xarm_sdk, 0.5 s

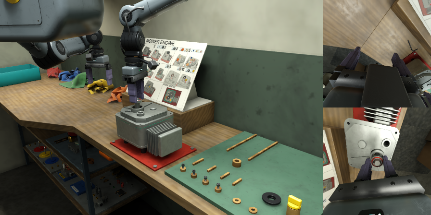R 386 -57 201, -1 0 -100, -99 15 1, 35. L 591 229 193, 0 0 -100, 0 -100 0, 94. Base. Camera -512 -499 521, 88 34 -34, 34 -94 -4
right.set_servo_cartesian([386.4, -57.3, 201.2, 179.6, 0.1, -98.5])
right.set_gripper_position(320)
left.set_servo_cartesian([590.8, 228.9, 192.9, 180.0, 0.0, 0.0])
left.set_gripper_position(850)
base.move(0.0, 0.0, 0.0)

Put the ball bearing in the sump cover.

right.set_servo_cartesian([386.1, -58.4, 187.4, 180.1, 0.2, -98.4])
right.set_gripper_position(0)
left.set_servo_cartesian([590.1, 229.4, 192.5, 180.0, 0.0, 0.0])
base.move(0.0, -0.1, 0.0)
